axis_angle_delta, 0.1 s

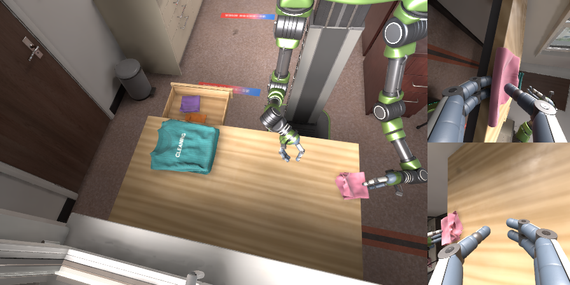R 538 -119 901, 50 29 -82, -8 -92 -38, 27, tips 0 -23 146, 12 21 146, -12 22 147. L 575 245 792, 31 -89 -34, 11 -32 94, 20, tips 0 18 145, 12 -19 146, -12 -19 146. Base. Camera 1034 -273 2022, -41 -19 -89, -20 97 -11

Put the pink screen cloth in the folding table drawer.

right position: 0.0 0.0 0.0; gripper: 2.8; thumb: 0.0 0.0 0.0; index: 0.0 0.0 0.0; middle: 0.0 0.0 0.0
left position: -0.1 0.2 -0.4; gripper: 1.2; thumb: 0.0 -0.5 0.0; index: 0.0 0.4 0.0; middle: 0.0 0.4 0.0
base: 0.0 0.0 0.0
